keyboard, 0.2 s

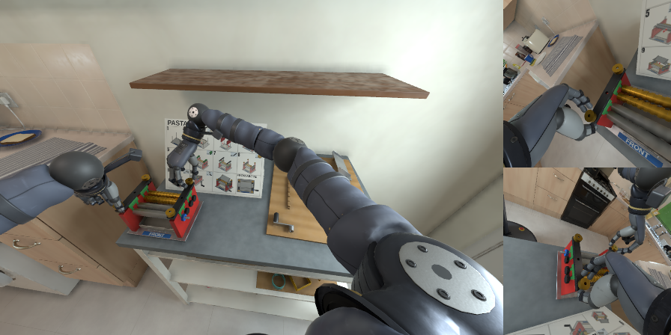R -218 402 430, 0 100 0, -62 0 -78, 28, tips 15 25 124, 24 68 125, 6 69 125, -10 40 66, -22 39 59. L -401 401 325, 0 100 0, 78 0 -62, 28, tips 15 -25 125, 23 -68 125, 6 -68 125, -10 -40 66, -22 -39 59. Base. Head -33 39. Camera 544, 0 63 78, 100 0 0

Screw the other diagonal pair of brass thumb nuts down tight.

R> r1 q17 x10 thumb 0 5 0 index 0 -5 0 middle 0 -5 0 little 1 0 0 L> r1 q17 x11 thumb 0 -7 -1 index 0 4 0 middle 0 5 0
